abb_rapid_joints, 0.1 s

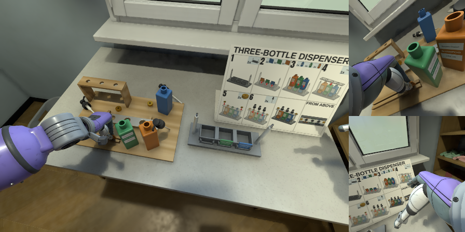R joints 70 112 -76 124 -149 18 -59, 411 -436 243, 44 45 -78, 71 -70 0, 96, tips 15 -12 123, 21 106 124, 4 106 125, -13 107 122. L joints 35 62 -43 120 22 -57 55, 427 252 54, 0 0 -100, -100 4 0, 0, tips 15 -37 125, 17 -51 125, 7 -44 74, -10 -40 66. Torso joints 458. Base. Head 3 54. Camera 147 4 574, 58 3 -81, 5 -100 0
T_ROB_R: MoveAbsJ [70.1,112.0,-76.0,123.9,-148.9,17.8,-58.7], vmax, fine, tool0;
T_ROB_R: g_MoveTo 96.0;
T_ROB_R: Set_thumb [15.0,-12.0,123.1];
T_ROB_R: Set_index [21.1,105.7,124.2];
T_ROB_R: Set_middle [4.0,106.2,125.3];
T_ROB_R: Set_ring [-12.5,106.7,121.6];
T_ROB_L: MoveAbsJ [35.0,62.0,-42.7,119.8,21.8,-56.9,54.8], vmax, fine, tool0;
T_ROB_L: g_MoveTo 0.0;
T_ROB_L: Set_thumb [15.2,-36.5,124.6];
T_ROB_L: Set_index [16.7,-51.1,125.4];
T_ROB_L: Set_middle [6.5,-43.5,73.6];
T_ROB_L: Set_ring [-10.0,-40.3,65.6];
Set_torso [457.6];
Set_base [0.0,0.0,0.0];
Set_head [2.9,54.3];

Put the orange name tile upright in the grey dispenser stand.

T_ROB_R: Set_thumb [14.9,-11.9,123.1];
T_ROB_R: Set_ring [-12.6,106.7,121.6];
T_ROB_L: MoveAbsJ [35.0,62.1,-42.7,119.8,21.8,-57.0,54.8], vmax, fine, tool0;
T_ROB_L: Set_thumb [17.2,-52.5,118.6];
T_ROB_L: Set_index [18.7,-39.7,120.3];
T_ROB_L: Set_middle [6.5,-43.6,69.9];
T_ROB_L: Set_ring [-10.0,-40.3,61.9];
Set_head [2.8,54.2];
